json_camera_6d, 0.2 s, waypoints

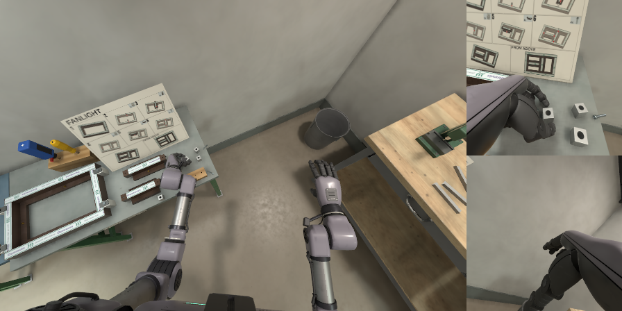R 310 83 663, 10 -28 95, -8 -96 -27, 96, tips 15 -12 123, 26 105 124, 5 106 125, -16 106 122, -40 102 103. L -243 21 874, 40 -6 91, 82 47 -33, 20, tips 15 -22 124, 23 -70 126, 5 -44 75, -11 -40 67, -27 -38 59. Base. Camera 845, 0 -36 -93
{"right": {"position": [0.310, 0.083, 0.663], "rotation": [-0.992, 0.045, 0.118, -0.076, -0.959, -0.273], "gripper": 0.096, "thumb": [0.015, -0.012, 0.123], "index": [0.026, 0.105, 0.124], "middle": [0.005, 0.106, 0.125], "ring": [-0.016, 0.106, 0.122], "little": [-0.040, 0.102, 0.103]}, "left": {"position": [-0.243, 0.021, 0.874], "rotation": [0.410, -0.881, -0.239, 0.818, 0.470, -0.332], "gripper": 0.020, "thumb": [0.015, -0.022, 0.124], "index": [0.023, -0.070, 0.126], "middle": [0.005, -0.044, 0.075], "ring": [-0.011, -0.040, 0.067], "little": [-0.027, -0.038, 0.059]}, "base": [0.000, 0.000, 0.000]}

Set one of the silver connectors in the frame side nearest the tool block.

{"right": {"position": [0.310, 0.084, 0.663], "rotation": [-0.992, 0.042, 0.119, -0.074, -0.960, -0.271], "gripper": 0.096, "thumb": [0.015, -0.012, 0.123], "index": [0.026, 0.105, 0.124], "middle": [0.005, 0.106, 0.125], "ring": [-0.016, 0.106, 0.122], "little": [-0.040, 0.102, 0.103]}, "left": {"position": [-0.242, 0.021, 0.874], "rotation": [0.423, -0.874, -0.240, 0.810, 0.483, -0.333], "gripper": 0.007, "thumb": [0.014, -0.032, 0.124], "index": [0.022, -0.060, 0.126], "middle": [0.005, -0.044, 0.074], "ring": [-0.011, -0.040, 0.066], "little": [-0.027, -0.038, 0.059]}, "base": [0.000, 0.000, 0.000]}
